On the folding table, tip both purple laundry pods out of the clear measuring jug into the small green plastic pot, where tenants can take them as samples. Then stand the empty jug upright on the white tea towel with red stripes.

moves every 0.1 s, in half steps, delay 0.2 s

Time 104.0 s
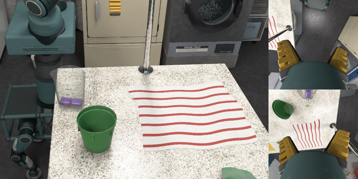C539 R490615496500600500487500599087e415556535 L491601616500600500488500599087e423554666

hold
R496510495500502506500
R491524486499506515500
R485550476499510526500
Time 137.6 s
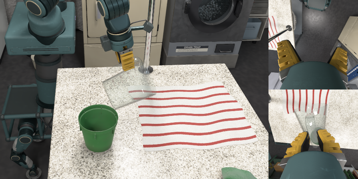C539 R503641454523597509535500406018e449572519 L491601616500600500488500599087e423554666

R573546551516518448500
R568548548514518449500
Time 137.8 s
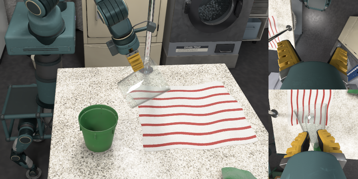C539 R511645459541590513530500404018e447571519 L491601616500600500488500599087e423554666

R565550545511518447500
R559552541509518446500
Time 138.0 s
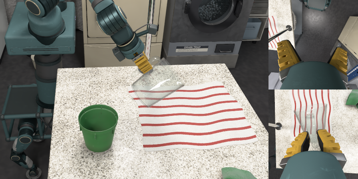C539 R519649464558580514524500403018e446571518 L491601616500600500488500599087e423554666

R554554538507518447500e500532458
R549556536507518447500e502544446
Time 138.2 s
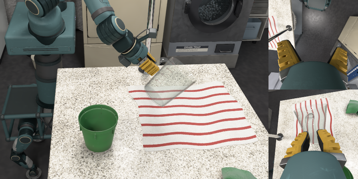C539 R527655470576564513516500401018e446573515 L491601616500600500488500599087e423554666

R545558533505518447500e512558443
R542562530503518448500
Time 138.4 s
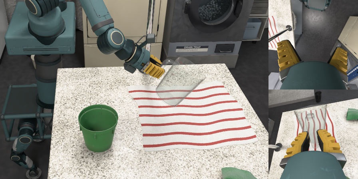C539 R531659473585552510512500401018e446575513 L491601616500600500488500599087e423554666

R543574532501520449500
R539582527499522456500
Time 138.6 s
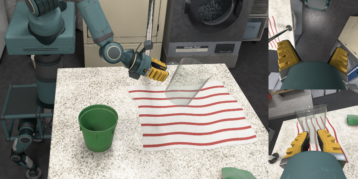C539 R536665476593536505506500400018e447580507 L491601616501600500488500599087e423554666

R531590521498518471500
R520586516499510485500
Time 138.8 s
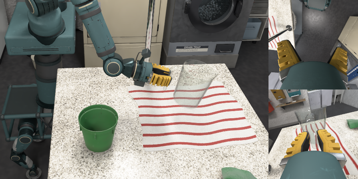C539 R540673479598519499499500400018e452589502 L491601616500600500488500599087e423554666

R510564509
R502548506
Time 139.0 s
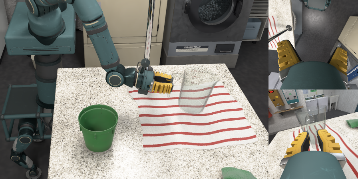C539 R543682481599510493493500400018e458599498 L491601616500600500488500599087e423554666

R498538501
R498532501
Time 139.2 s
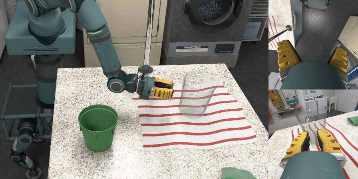C539 R544688481599509492492500400018e462606497 L491601616500600500488500599087e423554666

hold
R500508500
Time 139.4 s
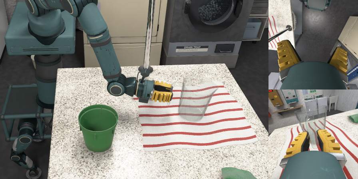C539 R544692481599508492492500400018e463611495 L491601616501600500488500599087e423554666

hold
hold
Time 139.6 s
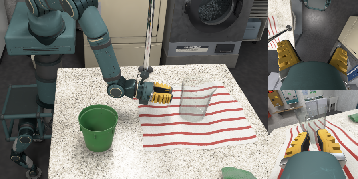C539 R544693481599508492492500400018e463612495 L491601616501600500488500599087e423554666

R500502500501502502536
hold
hold
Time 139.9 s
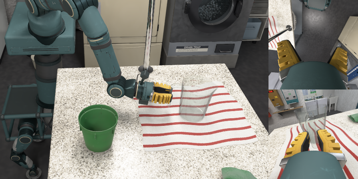C539 R544693481599508492492500400018e463612495 L491601616501600500488500599087e423554666

hold
hold
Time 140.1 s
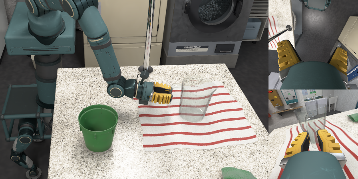C539 R544693481599508491491500400020e463612495 L491601616500600500488500599087e423554666

hold
R496498501500500500506
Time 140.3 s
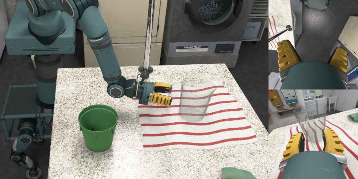C539 R544693481599509491491500400049e463612495 L491601616500600500488500599087e423554666

R484498502
R466492501500500500515
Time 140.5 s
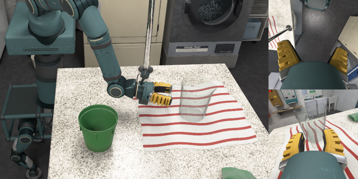C539 R544693481599509491491500400049e463611495 L491601616500600500488500599087e423554666

R446482502
R434468506500498500516
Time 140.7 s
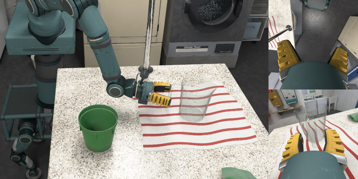C539 R543693482599509491491500400056e463611495 L491601616500600500488500599087e423554666

R434448506
R446434504
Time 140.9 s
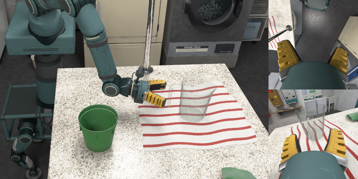C539 R537692482599509491491500400072e461608495 L491601616500600500488500599087e423554666

R461424503
R475428502
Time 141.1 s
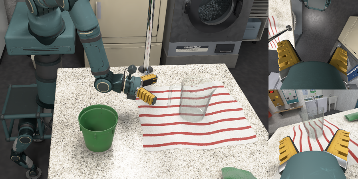C539 R531687483599509492492500400087e456603495 L491601616500600500488500599087e423554666

R485442501
R492460501
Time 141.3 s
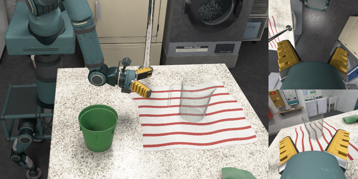C539 R526679483599509492492500400087e452595497 L491601616500600500488500599087e423554666

R497480499
hold
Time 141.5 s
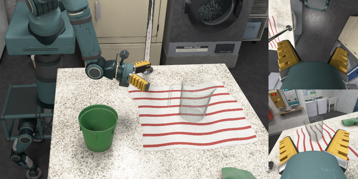C539 R524673483599509492492500400087e449589500 L491601616500600500488500599087e423554666

hold
hold
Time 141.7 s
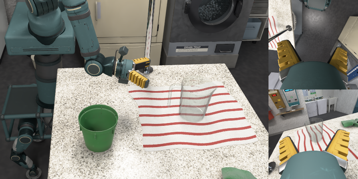C539 R524670483599509492492500400087e448587501 L491601616500600500488500599087e423554666

hold
hold
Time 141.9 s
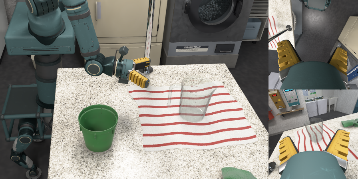C539 R524670483599509492492500400087e448587501 L491601616500600500488500599087e423554666

hold
hold
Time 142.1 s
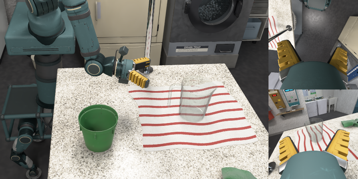C539 R524670483599509492492500400087e448587501 L491601616500600500488500599087e423554666

hold
hold
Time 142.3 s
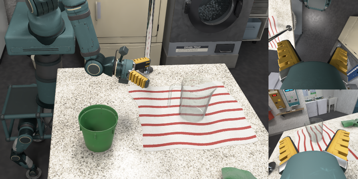C539 R524670483599509492492500400087e448587501 L491601616500600500488500599087e423554666

hold
hold
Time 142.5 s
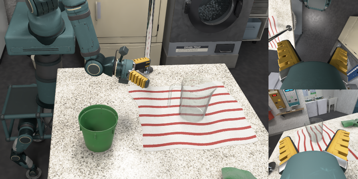C539 R524670483599509492492500400087e448587501 L491601616500600500488500599087e423554666

done
